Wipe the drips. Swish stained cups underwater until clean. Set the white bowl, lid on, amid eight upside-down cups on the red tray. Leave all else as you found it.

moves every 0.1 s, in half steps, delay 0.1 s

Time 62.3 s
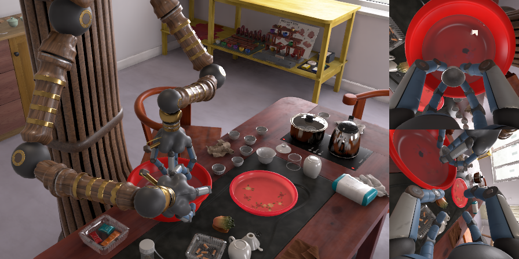C532 R498723516536550579592467480072t500454679i545500679m500545679r455500679e382690510 L482742566503600499400503503050t500533679i537500679m500463679r465500679e519691662

L485500497
Lt500496499i492499497m500508497
hold
hold
hold
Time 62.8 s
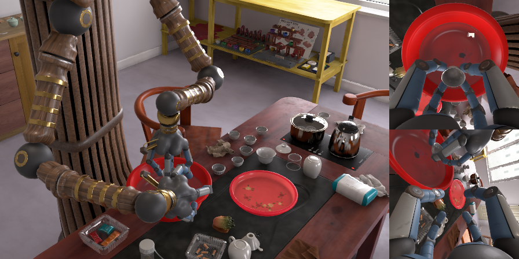C532 R499723517536547580592466479072t500454679i545500679m500545679r455500679e383692512 L480742565500600500400500503050t500533679i537500679m500464678r465500679e517692660

hold
L501500502
hold
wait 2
R501498506505500497500 L499512507e502498503
R504500511510500494500 L499528510e499504510
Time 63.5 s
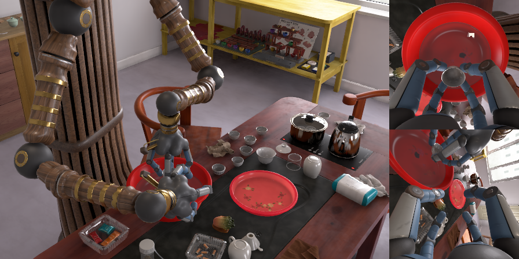C532 R499723517536547581592466479072t500454679i545500679m500545679r455500679e383692512 L480743565500600500400500503050t500533679i537500679m500464678r465500679e517692660

R508502518517500493500 L497548515e492512518
R513502523522500490500 L497562520e487516526
R517502525525500488500 L497568523e486516529
R515502526527500487500 L497568523e485514527
R515504526527500487500 L494564517e484514521
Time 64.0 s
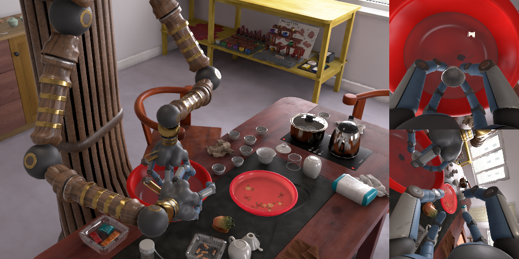C532 R503724522539527588588463472072t500454679i545500679m500545679r455500679e387696517 L479758569500600500400500503050t500533679i537500679m500464678r465500679e515695666

R517504525525500488500 L486556512t500494497i492500497e483512510
R514502524525500491500 L476536495e484508488
R512502521523500492500 L470516476
R508500514515500494500 L482504460
R503500510507500496500 L499498454
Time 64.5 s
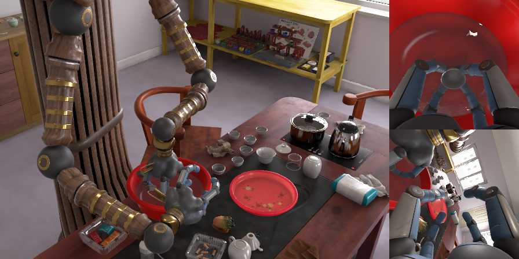C532 R507724527541502591585462463072t500454679i545500679m500545679r455500679e395701523 L475769567500600500400500503050t500533678i536500679m500464678r465500679e510698666

L524498461
R499498503 L540498477e518484483
L549498502
L544498525
L525498543
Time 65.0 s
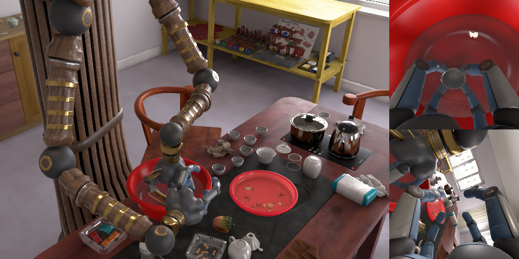C532 R507724528541500591584462462072t500454679i545500679m500545679r455500679e396701524 L483769561500600500400500503050t500533678i536500679m500464678r465500679e513695660

L504498551
L477500545e495510532
L460500530e492508514
L451500507e484508488
L453500483e481504467
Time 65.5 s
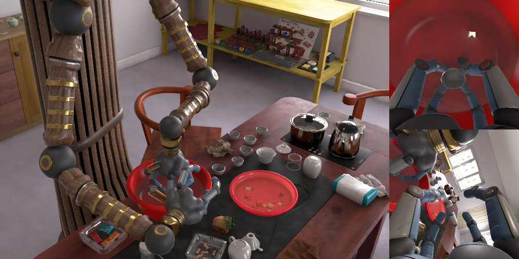C532 R507724528541500591584462462072t500454679i545500679m500545679r455500679e396701524 L480769571500600499400500503050t500533678i536500679m500464678r465500679e512698671

L470500464e487498452
L490498455e494490448
L517498458e505486460
L536498470e514486476
L545498495e517490502
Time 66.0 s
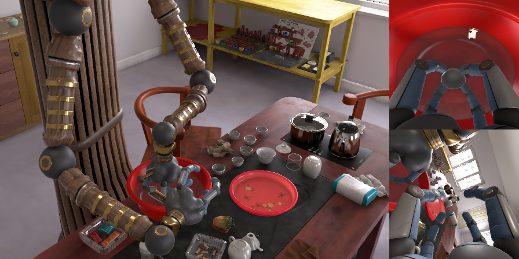C532 R507724528541500591584462462072t500454679i545500679m500545679r455500679e396701523 L477769561500600501400500503050t500533678i536500679m500464678r465500679e510697660

L547498517e518496524
L533498539e512504541
L511500551e503510546
L486500547
L465498536
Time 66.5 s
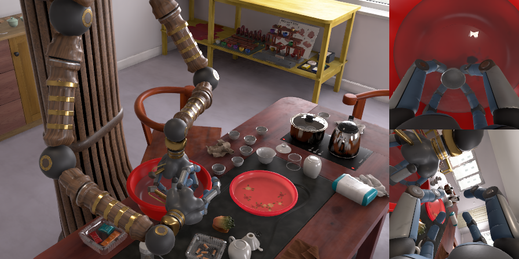C532 R507724528541500591584462462072t500454679i545500679m500545679r455500679e396701524 L485769568500600500400500503050t500533678i536500679m500464678r465500679e513697668

L451500514
L451500491
L464500470
L482500457e495490447
L507498457e508484454
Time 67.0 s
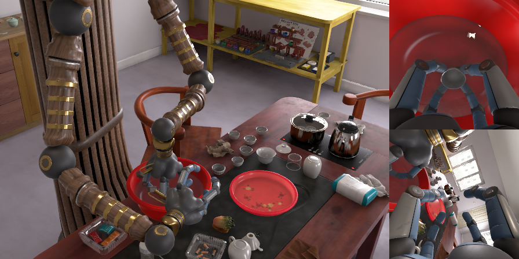C532 R507724528541500591584462462072t500454679i545500679m500545679r455500679e396701523 L475769566500600500400500503050t500533678i536500679m500464678r465500679e508700666

L530498464e514482469
L547498485e518488492
L549498509e519494517
L539498533e512502537
L521498548e506508547
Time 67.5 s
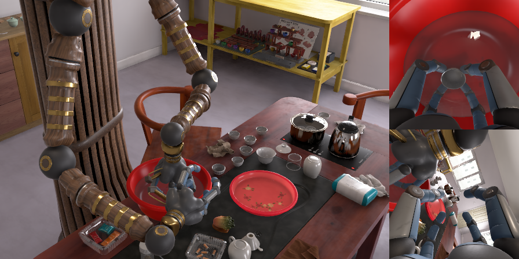C532 R507724528541500591584462462072t500454679i545500679m500545679r455500679e396701524 L484769561500600500400500503050t500533678i536500679m500464678r465500679e511696661

L492500551e497512543
L472500544
L466498529
L472498516
L483500507
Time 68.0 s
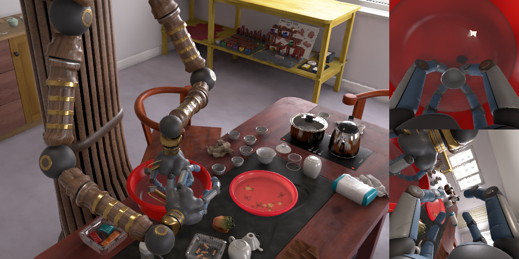C532 R507724528541500591584462462072t500454679i545500679m500545679r455500679e396701524 L480769572500600499400500503050t500533678i536500679m500464678r465500679e510699672

hold
hold
hold
hold
R498498504
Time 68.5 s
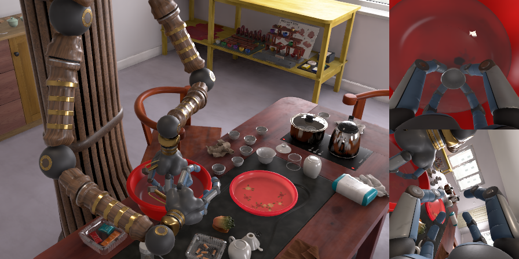C532 R507724528541500591584462462072t500454679i545500679m500545679r455500679e396701523 L479769572500600500400500503050t500533678i536500679m500464678r465500679e509700672

R499498505
hold
hold
hold
R500498509 L499498498497500502500
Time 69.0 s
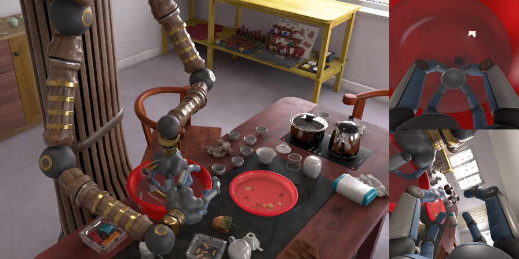C532 R507724528541500591584462462072t500454679i545500679m500545679r455500679e396701524 L479769572500600500400500503050t500533678i536500679m500464678r465500679e509700672

R504496516e500500500 L498494492492502502500
R509496527e501502506 L496490484485504506500
R513498534e505506513 L496486477478506510500
R515498538e507510517 L495484471473508513500
R514498536e506510515 L493482467470510517500
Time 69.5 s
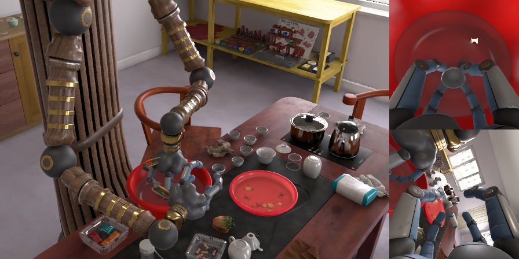C532 R510724534541500591584462462072t500454679i545500679m500545679r455500679e396702526 L478767567494599487400495507050t500533678i536500679m500464678r465500679e509700676

R509498525e503506510 L494480469469510518500
R504498516e503502505 L496478472468508516500
Re503500501 L498474480469506518500
L498472492467506519500
R499500503 L499470498467504519500
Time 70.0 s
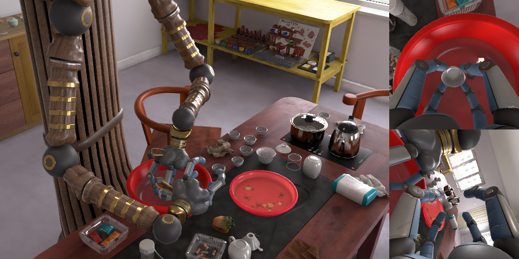C532 R512724538541500591584462462072t500454679i545500679m500545679r455500679e396704529 L477760558477589461403482518050t500533678i536500679m500464678r465500679e509701687

L501468502470504520500
R499498503 L504466502470504520500e508488555
L505464504468502521500e508486555
L507462505468500521500e506488554
L511460507470498520500e505488550
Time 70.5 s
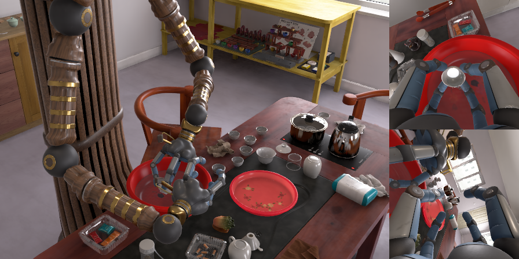C532 R512724538541500591584462462072t500454679i545500679m500545679r455500679e396704529 L477751557461568438408472527050t500533678i536500679m500464678r465500679e509699704

L512458509470498520500
L512458509470496520500
L515460510470496520500
L519460512469494518500
L520460514469494518500
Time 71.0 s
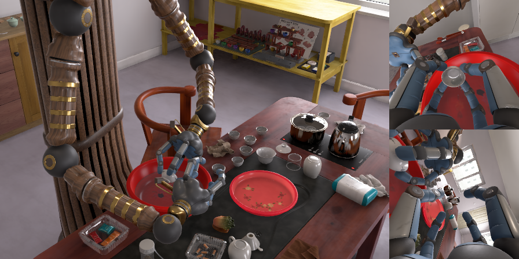C532 R512724538541500591584462462072t500454679i545500679m500545679r455500679e396704529 L481738559454541421412465533050t500533678i536500679m500464678r465500679e509697717

L518462515469492518500
L520462514468492516500
L520462514468492516500
L522468510473494513500
L526474506480496509500
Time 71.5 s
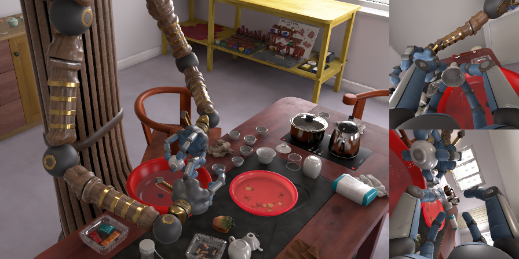C532 R512724539541500591584462462072t500454679i545500679m500545679r455500679e396704529 L487727562457509410415462536050t500533678i536500679m500464678r465500679e492702724

L531484501487498505500
L535490496493498504500
L539496492
L549498488
L561500486
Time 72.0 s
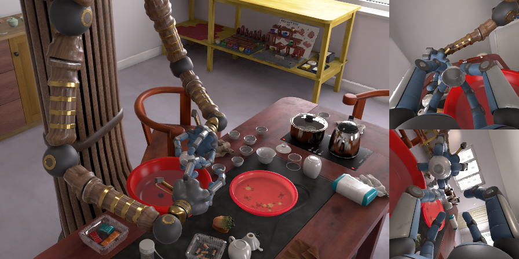C532 R512724538541500591584462462072t500454679i545500679m500545679r455500679e396704529 L497724561459500409416462538050t500533678i536500679m500464678r465500679e486706720

L573500483
L577498482
L571498483
L550498487
L531498494
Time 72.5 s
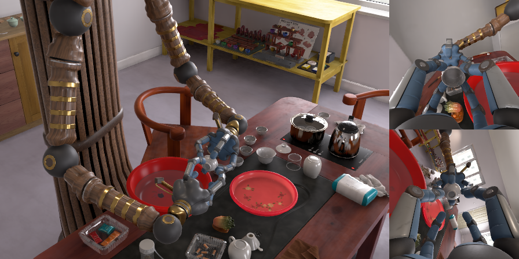C532 R512724538541500591584462462072t500454679i545500679m500545679r455500679e396704529 L516724555458500409416461539050t500533678i536500679m500463678r465500679e491707708

L515498498
hold
hold
hold
hold
